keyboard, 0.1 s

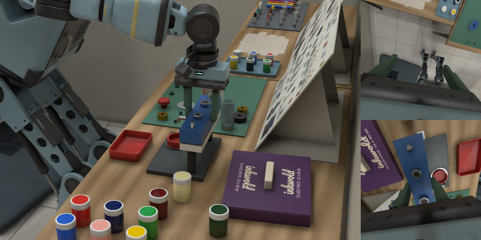R 50 585 1203, 0 100 0, -96 0 28, 48. L 19 347 1951, 0 100 0, -26 0 -96, 110. Camera 703, 0 45 89, 100 -1 0

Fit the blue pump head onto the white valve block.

R> f2 x8
